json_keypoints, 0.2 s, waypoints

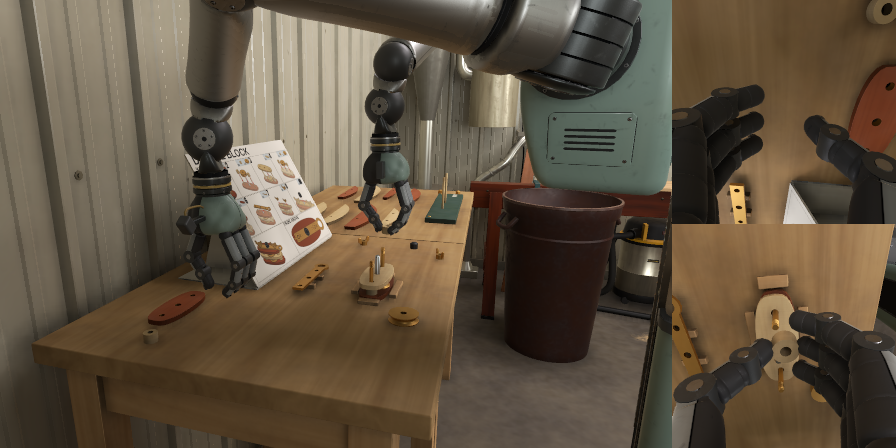R 410 -32 124, -4 -1 -100, -97 -25 4, 17, tips 0 -17 145, 23 13 146, 0 17 147, -23 13 146. L 550 293 79, -3 -1 -100, 97 22 -3, 31, tips 0 25 145, 23 -24 146, 0 -24 147, -23 -24 147. Base. Camera -8 820 361, 52 -82 -24, -85 -53 0
{"right": {"points": [415.0, -31.2, 243.6, 427.7, -27.6, 122.9, 392.4, -36.8, 124.4], "thumb": [0.0, -17.0, 144.6], "index": [23.0, 13.2, 145.7], "middle": [0.0, 17.3, 147.3], "ring": [-23.0, 13.2, 145.7]}, "left": {"points": [553.0, 295.0, 198.6, 574.9, 299.3, 78.0, 524.8, 287.7, 79.4], "thumb": [0.0, 25.4, 144.7], "index": [23.0, -23.8, 146.4], "middle": [0.0, -23.8, 147.0], "ring": [-23.0, -24.3, 146.5]}, "base": [0.0, 0.0, 0.000]}

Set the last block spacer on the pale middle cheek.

{"right": {"points": [414.3, -32.6, 243.8, 421.5, -29.9, 123.5, 399.6, -35.6, 124.2], "thumb": [0.0, -13.2, 143.3], "index": [23.0, 13.3, 145.5], "middle": [0.0, 11.6, 145.4], "ring": [-23.0, 13.4, 145.5]}, "left": {"points": [577.2, 342.0, 189.8, 602.2, 347.0, 69.7, 551.5, 335.3, 69.9], "thumb": [0.0, 26.0, 144.2], "index": [23.0, -24.1, 146.2], "middle": [0.0, -24.2, 146.5], "ring": [-23.0, -24.5, 146.5]}, "base": [0.6, -0.4, 0.000]}
